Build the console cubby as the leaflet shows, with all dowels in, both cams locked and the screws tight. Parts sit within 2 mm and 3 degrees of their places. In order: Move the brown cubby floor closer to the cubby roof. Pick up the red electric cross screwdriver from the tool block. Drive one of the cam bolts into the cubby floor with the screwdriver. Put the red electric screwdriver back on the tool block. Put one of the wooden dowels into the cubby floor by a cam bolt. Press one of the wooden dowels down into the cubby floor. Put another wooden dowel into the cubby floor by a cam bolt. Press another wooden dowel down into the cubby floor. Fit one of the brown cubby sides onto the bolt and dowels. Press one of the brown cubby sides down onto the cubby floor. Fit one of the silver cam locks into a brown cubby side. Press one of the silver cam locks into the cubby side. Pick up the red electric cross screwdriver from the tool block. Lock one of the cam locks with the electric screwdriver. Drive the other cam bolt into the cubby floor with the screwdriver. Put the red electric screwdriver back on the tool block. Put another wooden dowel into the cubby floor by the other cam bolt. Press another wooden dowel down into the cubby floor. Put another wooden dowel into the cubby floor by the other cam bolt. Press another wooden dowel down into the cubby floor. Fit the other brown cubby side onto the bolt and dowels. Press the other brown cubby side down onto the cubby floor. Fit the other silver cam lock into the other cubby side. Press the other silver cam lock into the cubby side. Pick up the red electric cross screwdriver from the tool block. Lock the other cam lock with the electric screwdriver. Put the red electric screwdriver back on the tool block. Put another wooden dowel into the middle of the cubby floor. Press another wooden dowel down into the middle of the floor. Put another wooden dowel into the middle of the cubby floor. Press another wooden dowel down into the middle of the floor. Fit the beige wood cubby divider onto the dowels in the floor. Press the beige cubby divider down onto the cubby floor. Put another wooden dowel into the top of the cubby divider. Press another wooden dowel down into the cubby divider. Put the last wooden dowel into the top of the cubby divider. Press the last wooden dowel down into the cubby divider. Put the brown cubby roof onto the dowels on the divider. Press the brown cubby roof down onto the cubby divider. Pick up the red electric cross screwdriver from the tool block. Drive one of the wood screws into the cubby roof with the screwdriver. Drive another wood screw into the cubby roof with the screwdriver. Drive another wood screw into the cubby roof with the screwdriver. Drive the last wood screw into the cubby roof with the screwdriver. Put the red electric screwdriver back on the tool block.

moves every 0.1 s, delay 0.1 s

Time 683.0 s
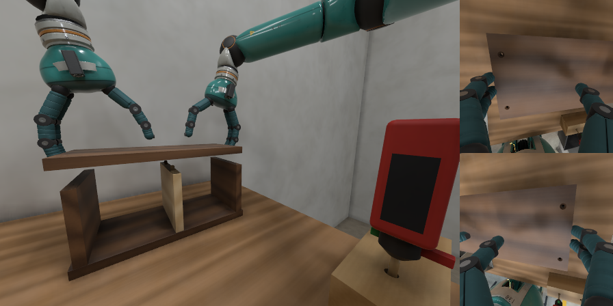C508 R487503350474595483581531551100t500441646i512558647m488559647e569440328 L444505321518598512583478552121t500570646i512431647m488431647e399455247

R495502496 L506503502
Ri500485501m500483501
hold
hold
R494500496501500502500 L506501502502501499500
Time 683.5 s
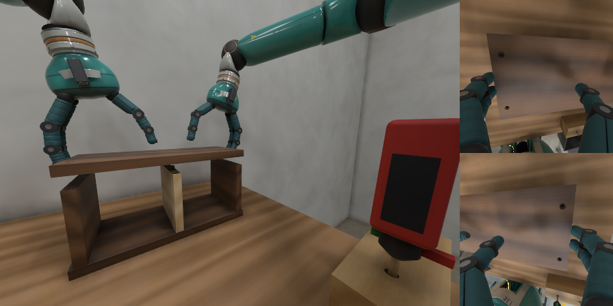C508 R488505350475595483581531551100t500441646i512558647m488558647e569441328 L444507321518598512582478552121t500570646i512431647m488431647e399456248

R494503496 L506503502
R495504496 L507504502502501499500
R495504496500499502500 L507504502
R495503496i500486501m500484501 L506504502502500499500
R495502496 L506502502i500517503
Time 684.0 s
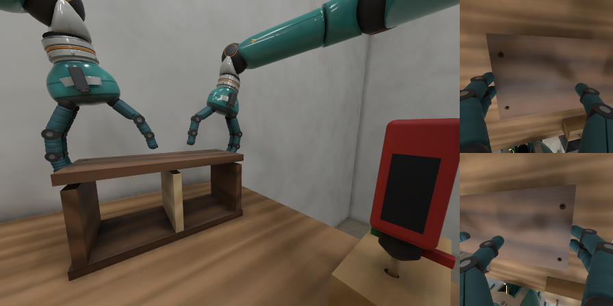C508 R488508350474595485581530551100t500441646i512558647m488558647e570441328 L445510321518598513583478552122t500570646i512431647m488431647e398457248

L506501502
hold
Ri500487500 Lm500514503
hold
Rm500485501 Lt500496500i500509502m500507502
R497500497 L503499501t500488500i500503501m500502501
R499500499t500504500i500492501m500491501 L500499499i500502501m500501501
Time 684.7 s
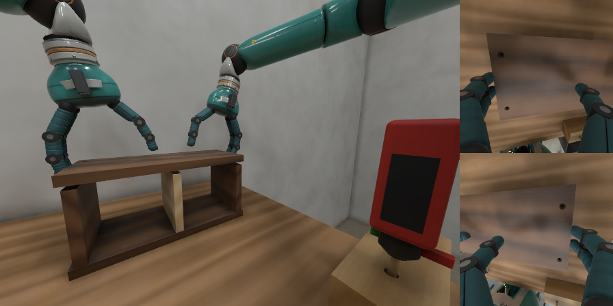C508 R488508350474596485581530551099t500441646i512558646m488558646e570442328 L445511321517598514583478552121t500569646i512431646m488431646e398458248

R502500501499500503500t500512500i500497501m500498501 L496500496501501498500t500492500i500502501m500502501
R505500503499500503500i500500501m500501500 L491501493502501497500t500495500m500501501
R510501506498500503500t500509500i500501500m500502500 L485501491503500495500t500496500
R513501509497500504500t500505500 L482501490504500493500t500497500m500499500
R515502510497500504500t500504500 L481501489505500492500t500497500
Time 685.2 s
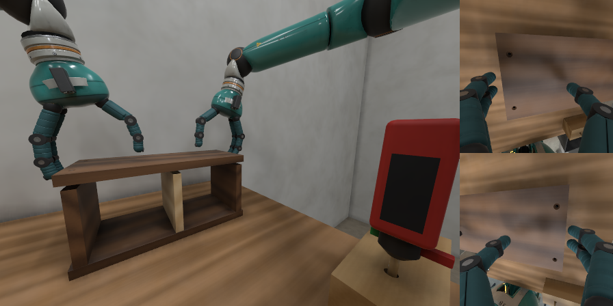C508 R491509352471594484579533551086t500452646i512555647m488556647e573443328 L441511319522596516582473550107t500555646i512431647m488430647e393459243

R515503510497500504500t500504500 L480501488505500492500
R513504508497500504500t500504500 L483503490504500493500t500497500
R510505506498500503500t500504500 L488505493503500495500
R505507504499500502500 L494507496
R501507502t500502500 L498508499501500499500t500499500
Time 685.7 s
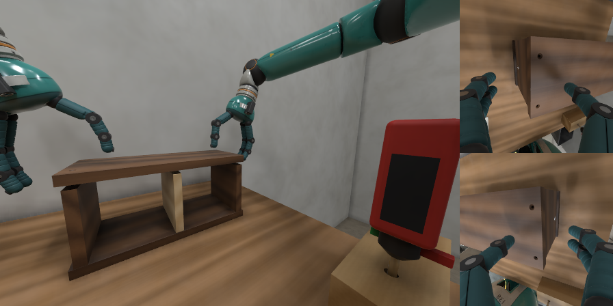C508 R498510356464591479576542549081t500458646i512556647m488557647e579446327 L432512314534591524577458548104t500552646i512431647m488430647e383464230

R500506500 L500507500t500499500e499500499
R500505499t500501500e499499500 L500505500t500509500i500501500
R501505500t500491500i500499500m500499500e498497500 L500505500t500505501i500504501m500503501
R500505500t500495500i500496500m500496500 L500506500t500501500i500507500m500506500
R500507500t500499500i500492500m500493500 L500508500t500494499i500511499m500510499
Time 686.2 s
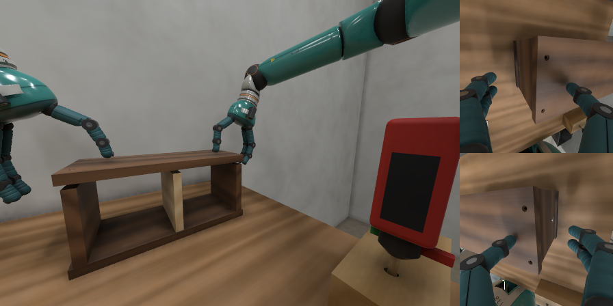C508 R498513357463591479576542549081t500458646i512556647m488557647e579447327 L432515313535590525577457547108t500556646i512433647m488431647e383465229

R500507500t500506500i500488500m500488500 L500507501i500510499m500509499
R500507500i500488500m500488500 L500508500i500511500m500510500
R500509500i500488500m500488500 L499510500t500496500i500512500m500511500
R501511500i500495500m500490500 L499510500t500495501i500512500m500511500
R501512500t500507500i500495500m500495500 L499511500t500492501i500512500m500511500
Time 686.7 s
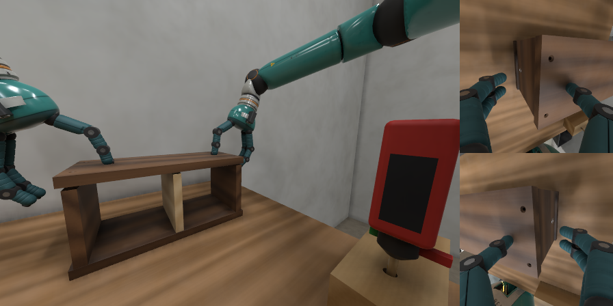C508 R498516357462590479576543549068t500456646i512541647m488542647e579448328 L432519314535590526577456547089t500554645i512450647m488446647e382467229

R501512500t500504500i500496500m500496500 L499511500t500490501i500511500m500511500
R501512500t500505500 L500511500t500489501i500505500m500512500
Lt500487501i500505500m500505500
R500511500 L499510500t500486501m500505500
Lt500485501i500502500
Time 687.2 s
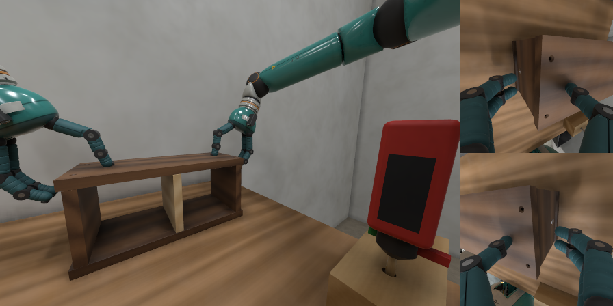C508 R498517357461589478575545549064t500454645i512536647m488536647e579448328 L432520314537589527576455546073t500553645i512463647m488462647e382469229

Lt500484501
Rt500504501i500498500m500498500 Lt500493501i500502500
Rt500507500i500496499m500495499 Lt500490500i500505499m500504499
Rt500511500i500493499m500493499 Lt500486500i500507499m500507499
Rt500512500m500494499 Lt500485500i500506499m500506499
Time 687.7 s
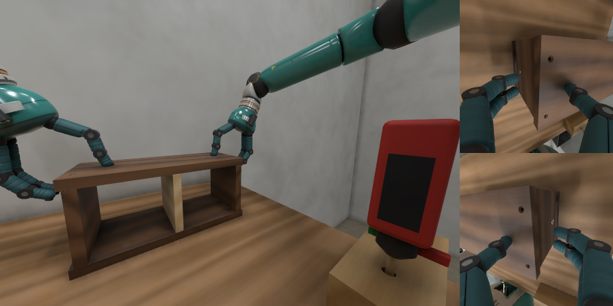C508 R498517357460589478575545549061t500454644i512533646m488532646e579449328 L432520314537589527576454546068t500552645i512467646m488467646e382469229

Rt500513500 Lt500484500m500504499
Rt500513500 Lt500484500
Rt500514500 Lt500484500m500501500
Rt500510501i500507501m500507501
Rt500511501
R502509501t500513502 L497509499
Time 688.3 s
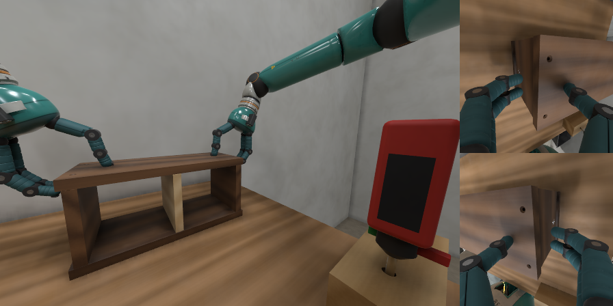C508 R497517357460589478575545549058t500456645i512532646m488531646e579448328 L432520314537589527576454546061t500550644i512472645m488472646e382469229

R501504501t500515501i500502500 L497504499
R501498500t500516500 L498497499
R501490501t500516499 L498488499t500485500
R502480502t500513499 L499478499t500494501i500493501m500493501
R500469501t500506499 L500467500t500497501
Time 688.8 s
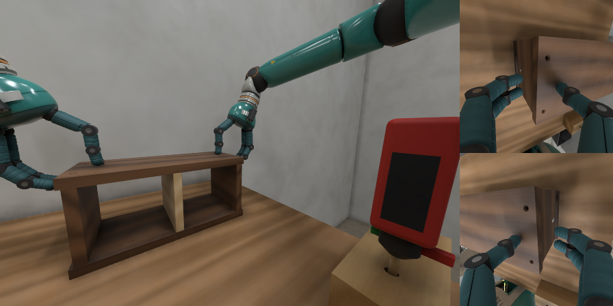C508 R498513357463590478576543549048t500470646i512535647m488535647e579447327 L432515313535590525577457547048t500537645i512472645m488472646e382466229

R500466500t500495500 L500466499
R500474500t500492500 L500474499t500499500
R500485500t500492500 L500484500
hold
R499499500
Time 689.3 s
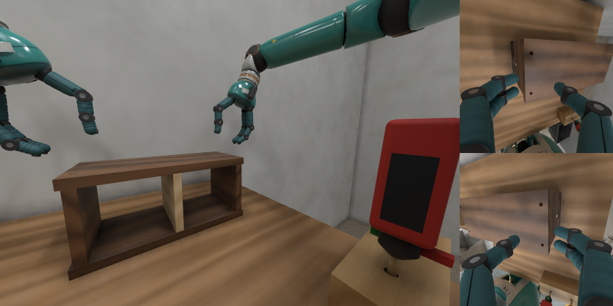C508 R498500357463591479576542549052t500465645i512535647m488535647e580444326 L432502313535590525577457547054t500536645i512465646m488465647e383460229

L500501500
hold
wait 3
R500502500
L500502500
hold
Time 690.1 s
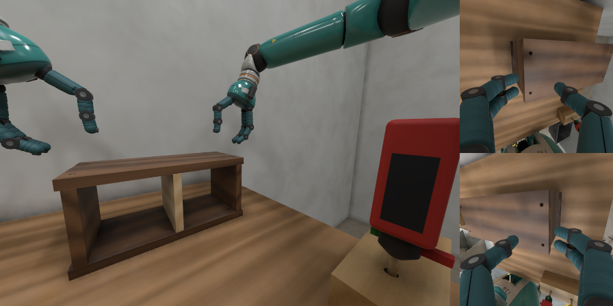C508 R498500357463591479576542549053t500464645i512535647m488535647e580444326 L432502313535590525577457547054t500536645i512465646m488465647e384459230

hold
R500499500 L502494500501502501500t500502500i500498500m500498500
R500497500 L506488500503505503500t500510500i500490500m500490500
R500494500 L519483501506510506500t500510500i500489500m500490500
R500492500e499494498 L532482502508514508500i500492500
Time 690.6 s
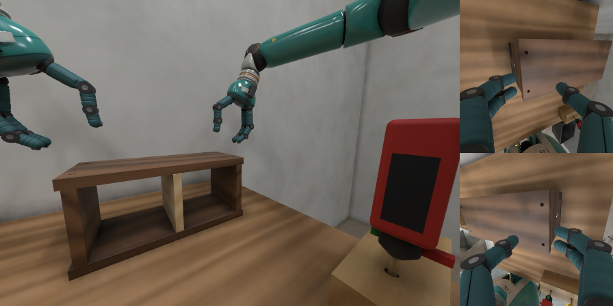C508 R498499357463591479576542549053t500464645i512535647m488535647e580444326 L434499313533591526581458542065t500542646i512460647m488460647e384458230

R500488501 L545483503511517509500
R500486501 L553488502513518509500e514488516
R500485500 L555493502514519508500e515490517
R500485500 L555496503515519507500
R500488500 L550499503514517505500
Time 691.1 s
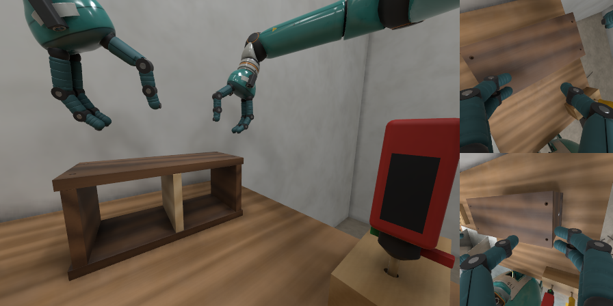C508 R498492357463591479576542549053t500464645i512535647m488535647e579441325 L460491315529588537595468503074t500546645i512455647m488455647e391452238

R500489500 L543498502512515504500
R500494500 L530500501508511502500
R500496500 L518500501505506501500
L508500501503503500500
hold
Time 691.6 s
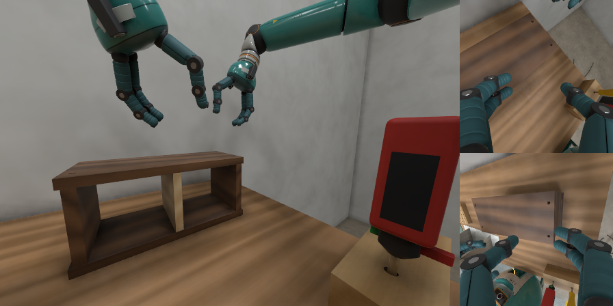C508 R498487357463591479576542549053t500464645i512535647m488535647e579440325 L478491316533583545594475478074t500546645i512455647m488455647e398451246

hold
hold
B498501500
B492506500
L500500499 B483514500
B475521500
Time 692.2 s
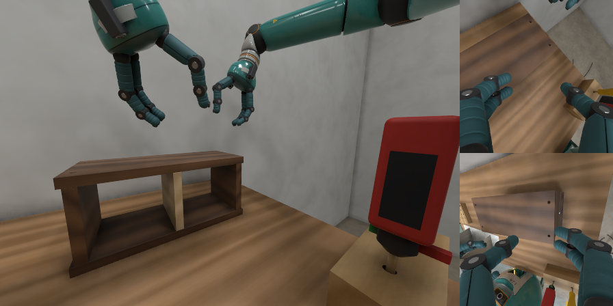C508 R498488357463590478576543549053t500464645i512535647m488535647e578440324 L478491316533583545594474478074t500546645i512455647m488455647e398452245

R499497496 B468526500
B463530499
B461532499
B460533500
B461532500
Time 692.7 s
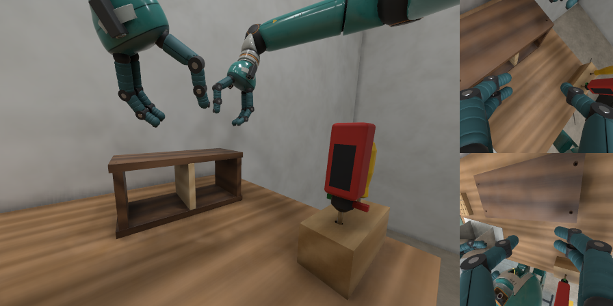C508 R498487357463590478576543549053t500464645i512535647m488535647e578440325 L478491316533583545594474478074t500546645i512455647m488455647e398452246

B465529500
B470525500
B476519500
B485513499
B493506500
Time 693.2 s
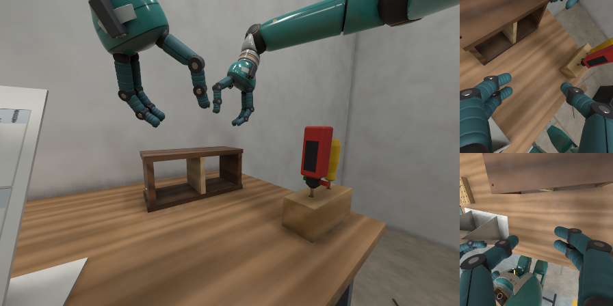C508 R498487357463591479576542549053t500464645i512535647m488535647e579440325 L478490316533583546594474478074t500546645i512455647m488455647e398452246

hold
hold
hold
hold
hold
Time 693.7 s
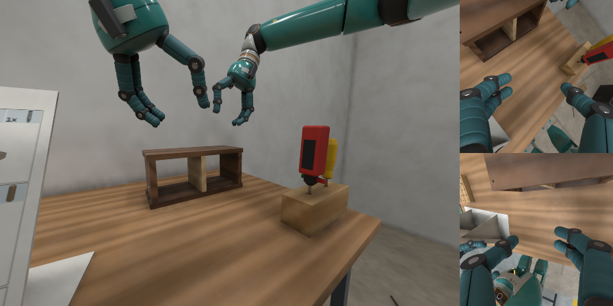C508 R498487357463590478576543549053t500464645i512535647m488535647e578440324 L478491316533583545594474478074t500546645i512455647m488455647e398452246

hold
hold
L508500500502503500500
L518500501505506501500
L533502502510511502500
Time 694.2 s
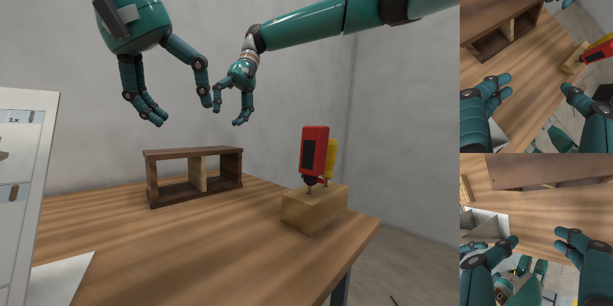C508 R498487357463591479576542549053t500464645i512535647m488535647e579440325 L480490316535582546593475474074t500546645i512455646m488455647e398452246

L547504503514516502500
L556506504516519501500
L560509505517521499500
L560515506518522497500
L556520507518522496500e523530518
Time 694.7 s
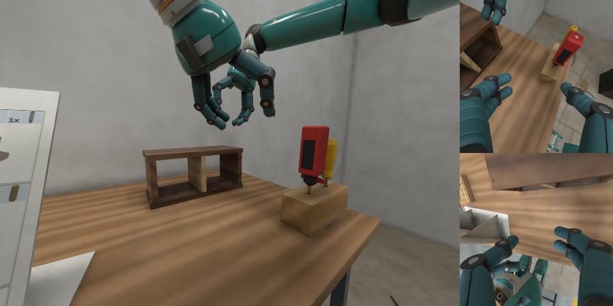C508 R498487357463591479576542549053t500464645i512535647m488535647e578440325 L509494318551568553579488440074t500546645i512455646m488455647e409457256

L547528508517520495500e518535513
L535532509514517494500
L523526509509511496500
L514515508
L507507505
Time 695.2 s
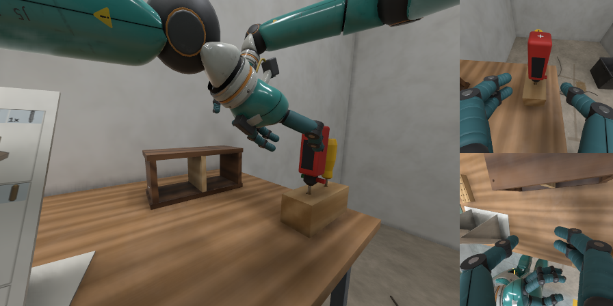C508 R498487357463591479576542549053t500464645i512535647m488535647e579440325 L530506322571551550557500418074t500546645i512455646m488455647e419474263

hold
hold
hold
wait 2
L500499501
hold
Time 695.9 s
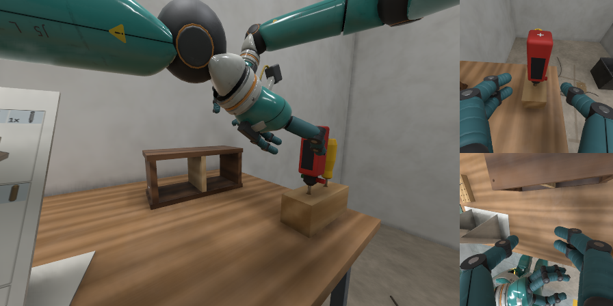C508 R498487357463591479576542549053t500464645i512535647m488535647e578440325 L531507323571551550558500418074t500546645i512455646m488455647e421475264

L500499500
hold
hold
L504503503500501500500
L509507506501501500500
L514510509501501500500
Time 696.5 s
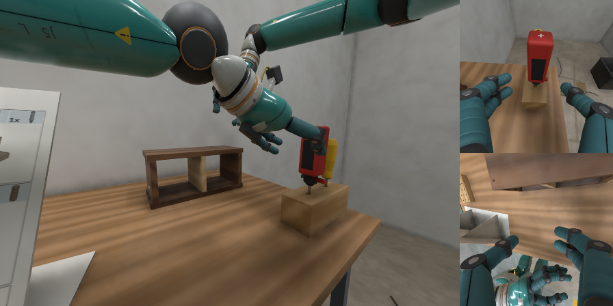C508 R498487357463591479576542549053t500464645i512535647m488535647e579440325 L532508324571550549557500418074t500546645i512455646m488455647e421475264

L517512511501502501500
L516512511
L515511510
L514510509
L513509509
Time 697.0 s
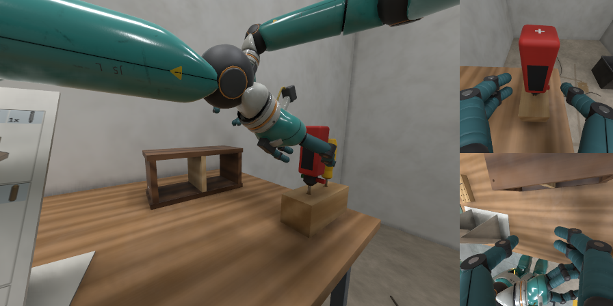C508 R498487357463591479576542549053t500464645i512535647m488535647e578440325 L541514329571550548555502417074t500546645i512455646m488455647e431478267

L511508508
L509507506
L506504504
hold
hold
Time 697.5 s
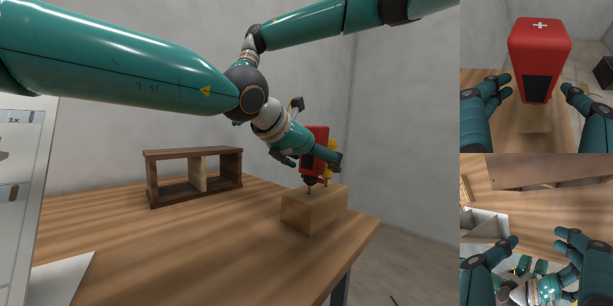C508 R498487357463591479576542549053t500464645i512535647m488535647e578440325 L545517332571550548555502417074t500546645i512455646m488455647e438480269

Lt500496500i500504500m500504500
Lt500495500i500505500m500505500
Lt500495500i500505500m500505500
Lt500495500i500505500m500505500
Lt500495500i500505500m500505500
Lt500495500i500505500m500505500
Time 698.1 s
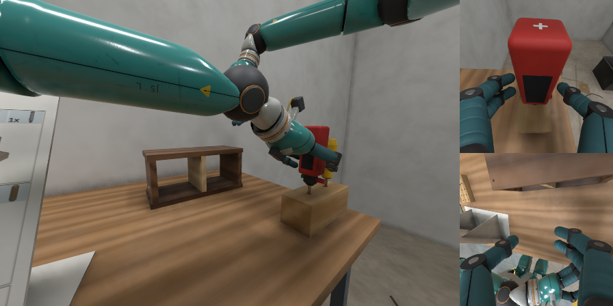C508 R498487357463591479576542549053t500464645i512535647m488535647e578440325 L545517332571550549555502417062t500540645i512461647m488461647e438480269

Lt500495500i500505500m500505500
Lt500495500i500505500m500505500
Lt500495500i500505500m500505500
Lt500495500i500505500m500505500
Lt500495500i500505500m500505500
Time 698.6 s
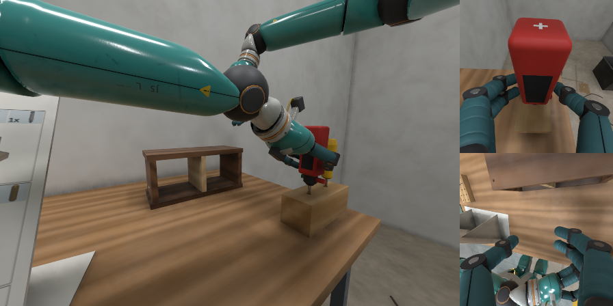C508 R498487357463591479576542549053t500464645i512535647m488535647e578440325 L545517332571550549555502417047t500532645i512468647m488468647e438480269

Lt500495500i500505500m500505500
Lt500495500i500505500m500505500
Lt500499500i500501500m500501500
Lt500486495i500511497m500511497
Lt500472489i500521493m500522493
Lt500463482i500529489m500530489
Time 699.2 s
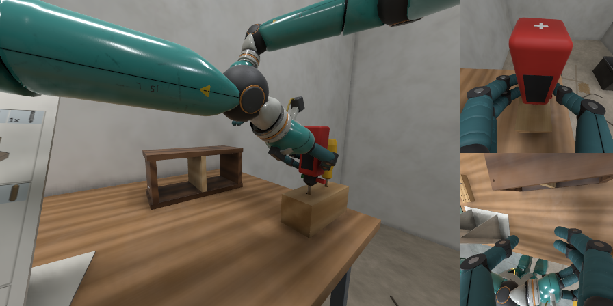C508 R498487357463591479576542549053t500464645i512535647m488535647e578440325 L545517333571550549556502417038t500527645i512472647m488472647e438480269

Lt500465482
Lt500464482i500530489m500530488
Lm500531488
Lt500465483
L500499500
L500494500
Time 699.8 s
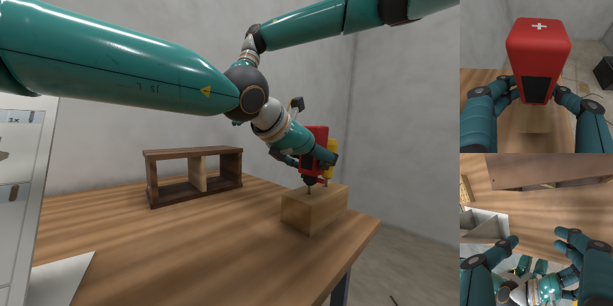C508 R498487357463591479576542549053t500464645i512535647m488535647e578440325 L545517333571550549555502417035t500525645i512473646m488473646e438480269

L500488500
L500480499e498484501
L500474499
L500467499
L500464500
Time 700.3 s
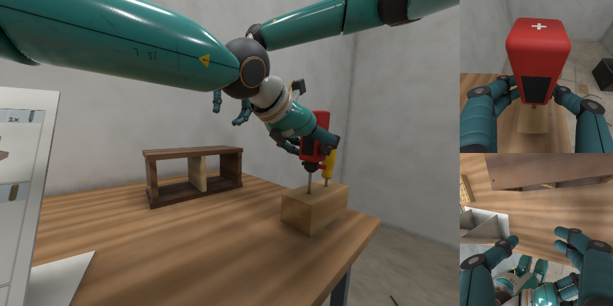C508 R498487357463591478576542549053t500464645i512535647m488535647e578440325 L545508332571551549556502417035t500525645i512473646m488473646e437474269

L500471500
L500482500
L500491500
hold
hold
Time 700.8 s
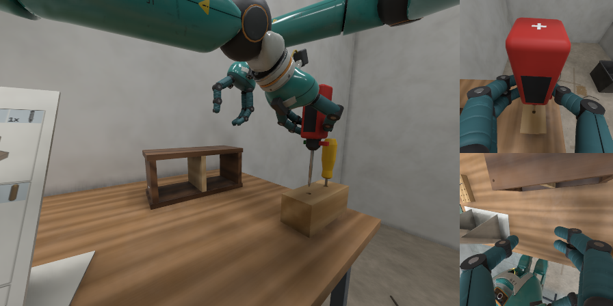C508 R498487357463591478576542549053t500464645i512535647m488535647e578440325 L545497332571551549555502417035t500525645i512473646m488473646e437466269

hold
L494496501
L487491503
L476482506
L468473506
L462466502
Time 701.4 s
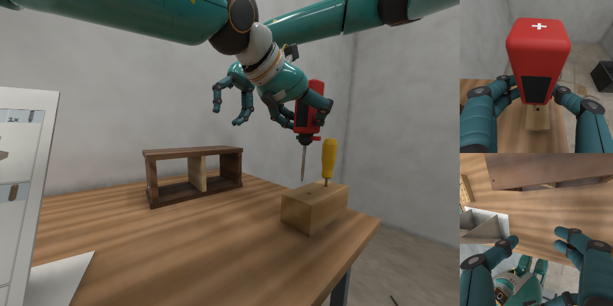C508 R498487357463591478576543549053t500464645i512535647m488535647e578440325 L540493334571550549556502417035t500525645i512473646m488473646e433464268

L462462494
L470463483
L482469474
L493480476499500500500e486481489
L499489483497499500500
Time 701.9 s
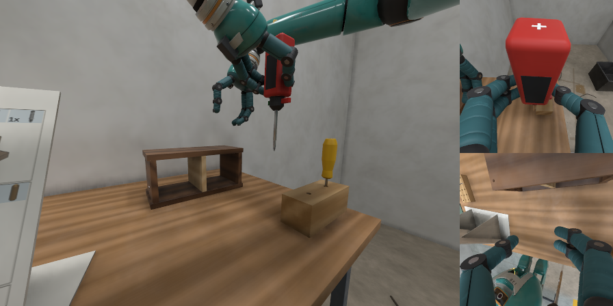C508 R498487357463590478576543549053t500464645i512535647m488535647e579440325 L523475329571550549556502417035t500525645i512473646m488473646e418455261

L502495492
L500499498
hold
hold
hold
B501497500
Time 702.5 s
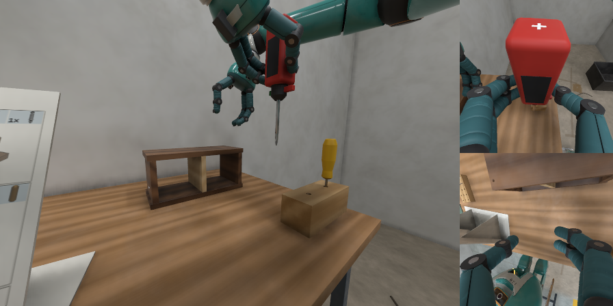C508 R498487357463591478576542549053t500464645i512535647m488535647e579440325 L522472324571552548556500417035t500525645i512473646m488473646e416451259

B503491500
L501500501 B506485500
B508479500
B509474501
B511471501
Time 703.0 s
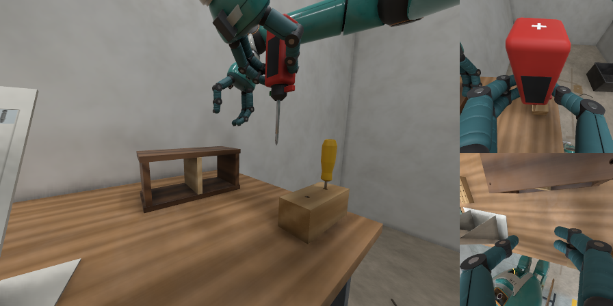C508 R498487357463591479576542549053t500464645i512535647m488535647e579440325 L522472324571552548556500417035t500525645i512473646m488473646e416451259

B512468500
B512466500
B512465501
B513466501
B512467500
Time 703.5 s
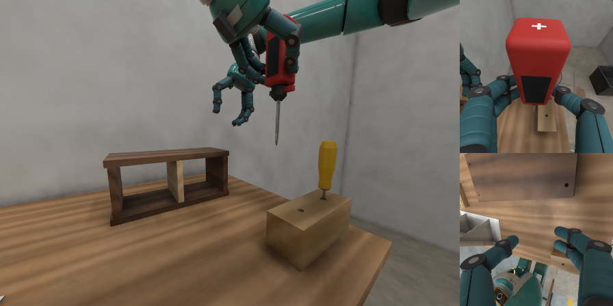C508 R498487357463591479576542549053t500464645i512535647m488535647e578440325 L522473324571552548556500417035t500525645i512473646m488473646e416451259

B511470500
B510474501
B508478501
B506483500
B504489500
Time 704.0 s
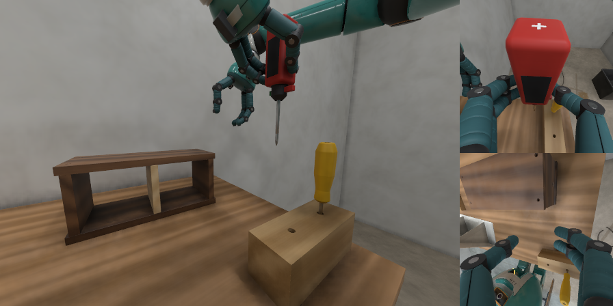C508 R498487357463590478576543549053t500464645i512535647m488535647e578440324 L522473324571552548556500417035t500525645i512473646m488473646e416451259

B502495500
hold
hold
hold
hold
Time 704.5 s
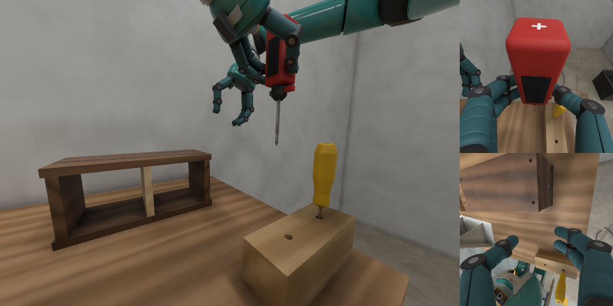C508 R498487357463591478576542549053t500464645i512535647m488535647e579440325 L522473324571552548556500417035t500525645i512473646m488473646e416451259

L489500498495497500500
L477499495489494501500
L470498494485491501500
L466499493483490502500
L458500492479487502500
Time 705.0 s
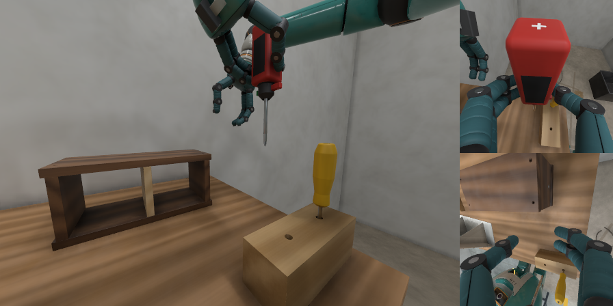C508 R498487357463591478576542549053t500464645i512535647m488535647e579440325 L514473323566559546563489423035t500525645i512473646m488473646e412449256

L450500491476483503500
L446499490476480504500
L445500490477479505500
L446500489478478506500e490481482
L446501490478477507500e494480484
